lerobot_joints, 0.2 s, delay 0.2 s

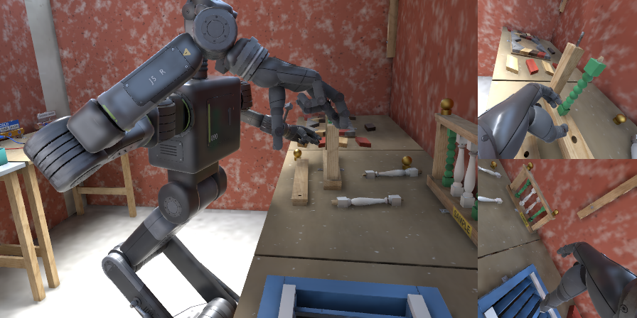R joints 86 78 -45 115 93 -73 -7, 449 -327 1137, 34 -7 -94, 73 65 22, 96, tips 15 -12 123, 23 106 124, 6 106 125, -10 40 66, -22 39 60. L joints 99 144 -128 139 -14 -47 164, 218 565 901, 85 11 -52, 13 -99 0, 42, tips 15 -18 124, 24 -75 125, 7 -76 125, -10 -40 64, -22 -40 59. Torso joints 253. Base. Camera 622 -914 1267, -45 85 -27, 89 45 -6
{"right_j1.pos": 85.5, "right_j2.pos": 77.9, "right_j3.pos": -45.5, "right_j4.pos": 114.7, "right_j5.pos": 92.7, "right_j6.pos": -72.9, "right_j7.pos": -6.7, "right_grip.pos": 100, "right_thumb_x.pos": 15.1, "right_thumb_y.pos": -12.3, "right_thumb_z.pos": 123.0, "right_index_x.pos": 23.3, "right_index_y.pos": 105.5, "right_index_z.pos": 124.3, "right_middle_x.pos": 6.1, "right_middle_y.pos": 106.3, "right_middle_z.pos": 125.3, "right_ring_x.pos": -9.8, "right_ring_y.pos": 40.4, "right_ring_z.pos": 66.3, "right_little_x.pos": -21.7, "right_little_y.pos": 39.1, "right_little_z.pos": 60.1, "left_j1.pos": 98.8, "left_j2.pos": 143.6, "left_j3.pos": -127.7, "left_j4.pos": 138.9, "left_j5.pos": -13.8, "left_j6.pos": -47.2, "left_j7.pos": 163.8, "left_grip.pos": 44, "left_thumb_x.pos": 15.0, "left_thumb_y.pos": -18.2, "left_thumb_z.pos": 124.1, "left_index_x.pos": 23.7, "left_index_y.pos": -75.2, "left_index_z.pos": 125.3, "left_middle_x.pos": 6.6, "left_middle_y.pos": -75.6, "left_middle_z.pos": 125.0, "left_ring_x.pos": -10.0, "left_ring_y.pos": -40.4, "left_ring_z.pos": 64.4, "left_little_x.pos": -22.0, "left_little_y.pos": -39.8, "left_little_z.pos": 58.6, "t1.pos": 253.1, "forward.pos": 0.0, "left.pos": 0.0, "turn_left.pos": 0.0}

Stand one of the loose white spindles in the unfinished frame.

{"right_j1.pos": 85.5, "right_j2.pos": 77.9, "right_j3.pos": -45.5, "right_j4.pos": 114.7, "right_j5.pos": 92.7, "right_j6.pos": -72.9, "right_j7.pos": -6.8, "right_grip.pos": 100, "right_thumb_x.pos": 14.9, "right_thumb_y.pos": -12.0, "right_thumb_z.pos": 123.1, "right_index_x.pos": 22.6, "right_index_y.pos": 105.6, "right_index_z.pos": 124.3, "right_middle_x.pos": 5.4, "right_middle_y.pos": 106.3, "right_middle_z.pos": 125.3, "right_ring_x.pos": -9.8, "right_ring_y.pos": 40.6, "right_ring_z.pos": 66.5, "right_little_x.pos": -21.3, "right_little_y.pos": 39.8, "right_little_z.pos": 60.8, "left_j1.pos": 81.9, "left_j2.pos": 120.4, "left_j3.pos": -109.0, "left_j4.pos": 137.7, "left_j5.pos": 11.4, "left_j6.pos": -47.7, "left_j7.pos": 145.4, "left_grip.pos": 44, "left_thumb_x.pos": 15.1, "left_thumb_y.pos": -17.8, "left_thumb_z.pos": 124.1, "left_index_x.pos": 23.6, "left_index_y.pos": -74.6, "left_index_z.pos": 125.2, "left_middle_x.pos": 6.6, "left_middle_y.pos": -75.7, "left_middle_z.pos": 125.0, "left_ring_x.pos": -10.0, "left_ring_y.pos": -40.4, "left_ring_z.pos": 65.9, "left_little_x.pos": -20.9, "left_little_y.pos": -38.7, "left_little_z.pos": 59.9, "t1.pos": 253.0, "forward.pos": 0.0, "left.pos": 0.0, "turn_left.pos": 0.0}
